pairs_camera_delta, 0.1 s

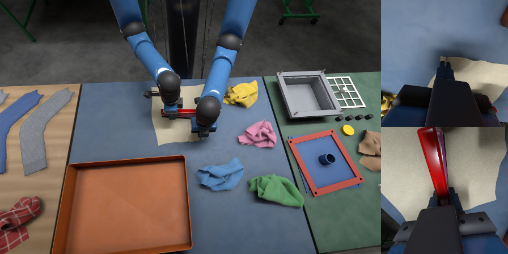R -81 -57 761, -5 38 92, 2 92 -38, 25. L 44 28 741, -6 39 92, -100 4 -8, 2. Base. Camera 704, 6 -39 -92

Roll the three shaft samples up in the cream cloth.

R: position x=+0 y=+0 z=+0 rotation rx=+0.1 ry=-0.6 rz=-1.4 grip=-25 | L: position x=+0 y=+1 z=+1 rotation rx=+0.1 ry=+0.1 rz=+0.0 grip=-2 | base forward=+0 left=+0 turn_left=+0.0
